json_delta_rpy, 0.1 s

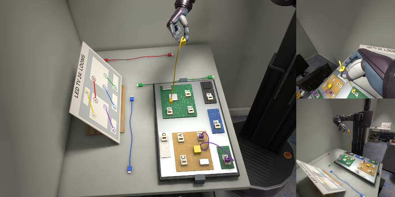R 341 -413 438, 44 65 -61, 83 -56 -1, 6, tips 12 26 105, 13 51 105, 5 38 53, -8 36 47, -18 35 43. Base. Camera 1019 -71 1040, -50 -38 -78, -55 83 -6

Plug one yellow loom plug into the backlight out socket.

{"arm": {"grip": 0.00}}
